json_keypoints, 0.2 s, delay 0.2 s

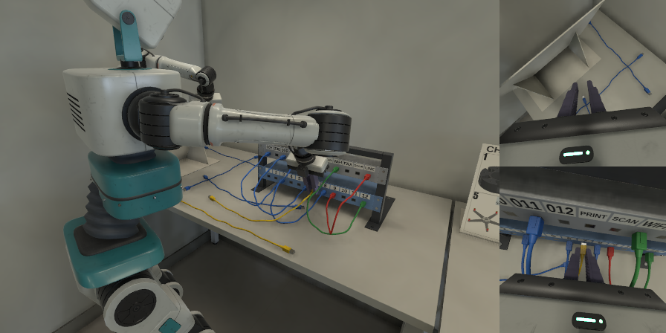R 598 -177 79, 47 13 -87, 26 -97 0, 13. L 451 340 239, 17 47 -87, 94 -34 0, 23. Base. Camera -151 -754 530, 58 73 -36, 78 -62 0
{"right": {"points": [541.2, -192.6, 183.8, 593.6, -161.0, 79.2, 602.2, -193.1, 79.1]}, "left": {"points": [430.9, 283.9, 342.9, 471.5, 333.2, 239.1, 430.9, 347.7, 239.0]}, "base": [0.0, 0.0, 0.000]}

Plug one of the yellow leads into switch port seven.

{"right": {"points": [551.2, -189.8, 184.3, 606.3, -164.3, 80.3, 611.5, -183.7, 80.3]}, "left": {"points": [431.2, 283.9, 342.7, 471.8, 333.2, 238.8, 431.2, 347.7, 238.8]}}
